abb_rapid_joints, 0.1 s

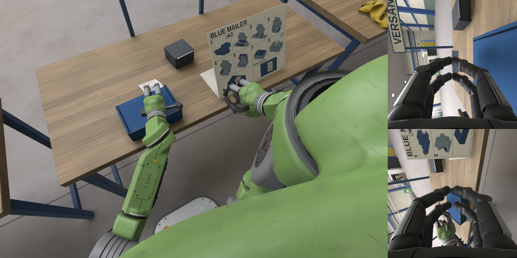R joints 55 -39 38 140 84 -126 -169, 361 -322 1051, 77 0 -64, -64 0 -77, 4, tips 18 -10 146, 18 10 146, -18 10 146, -18 -10 147. L joints -45 -22 50 78 -31 -50 58, 556 -113 988, 92 -26 -29, -28 7 -96, 0, tips 19 5 146, 18 -7 147, -18 -6 146, -18 6 146. Torso joints 720. Base. Camera 84 -26 1547, 40 -22 -89, -48 -88 0
T_ROB_R: MoveAbsJ [55.1,-39.4,38.2,139.6,84.4,-125.9,-169.3], vmax, fine, tool0;
T_ROB_R: g_MoveTo 3.7;
T_ROB_R: Set_thumb [18.4,-10.2,146.4];
T_ROB_R: Set_index [18.4,9.5,146.3];
T_ROB_R: Set_middle [-18.4,9.7,146.4];
T_ROB_R: Set_ring [-18.4,-9.8,146.7];
T_ROB_L: MoveAbsJ [-45.2,-22.5,49.6,77.6,-30.5,-49.9,57.5], vmax, fine, tool0;
T_ROB_L: g_MoveTo 0.0;
T_ROB_L: Set_thumb [18.7,5.2,146.4];
T_ROB_L: Set_index [18.4,-6.9,146.8];
T_ROB_L: Set_middle [-18.4,-5.9,146.5];
T_ROB_L: Set_ring [-18.4,6.4,146.2];
Set_torso [719.9];
Set_base [0.0,0.0,0.0];

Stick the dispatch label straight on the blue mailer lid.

T_ROB_R: MoveAbsJ [55.1,-38.9,38.3,138.8,84.4,-126.0,-169.3], vmax, fine, tool0;
T_ROB_R: g_MoveTo 4.0;
T_ROB_R: Set_thumb [18.4,-10.4,146.5];
T_ROB_R: Set_index [18.4,9.6,146.3];
T_ROB_R: Set_middle [-18.4,10.1,146.7];
T_ROB_R: Set_ring [-18.4,-10.1,146.9];
T_ROB_L: MoveAbsJ [-45.3,-21.8,49.4,77.0,-30.6,-50.0,57.6], vmax, fine, tool0;
T_ROB_L: Set_thumb [18.7,-1.4,143.6];
T_ROB_L: Set_index [18.4,4.3,141.9];
T_ROB_L: Set_middle [-18.4,4.0,141.7];
T_ROB_L: Set_ring [-18.4,-0.6,143.6];
Set_base [-14.4,19.5,0.0];
